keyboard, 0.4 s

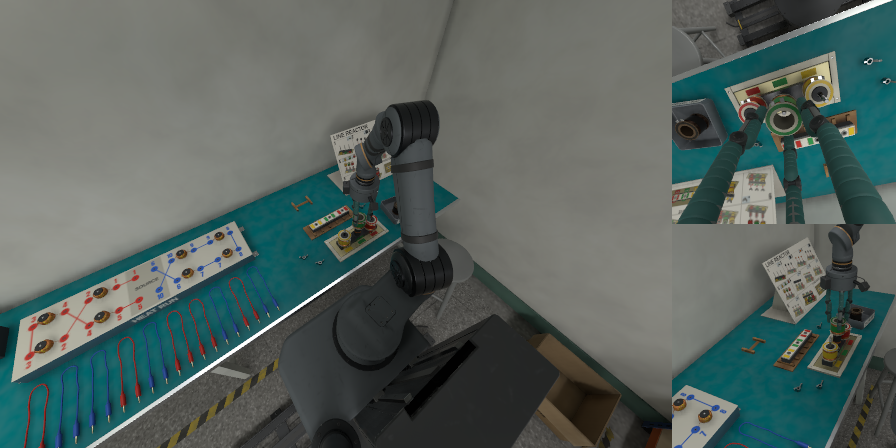R 94 690 569, 0 100 1, -50 1 -87, 54. Camera 829, 0 79 61, 100 0 0

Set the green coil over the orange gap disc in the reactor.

> f30 w1 x9
